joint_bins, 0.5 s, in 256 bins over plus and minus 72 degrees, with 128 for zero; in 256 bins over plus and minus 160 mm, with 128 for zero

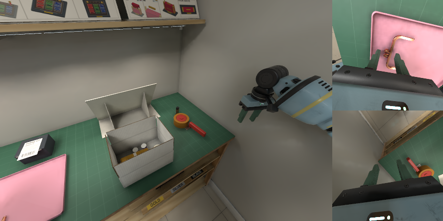R joints 85 53 -58 83 76 -104 21, 530 -399 245, 3 0 -100, -8 100 0, 50. L joints 89 103 -115 97 89 -50 -72, 211 638 30, 1 0 -100, 91 42 1, 40. Torso joints 491. Base. Camera 134 -5 627, 78 -4 -62, -6 -100 0

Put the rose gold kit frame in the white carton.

128 128 128 128 128 128 128 116 127 126 126 126 129 131 128 92 128 128 128 128
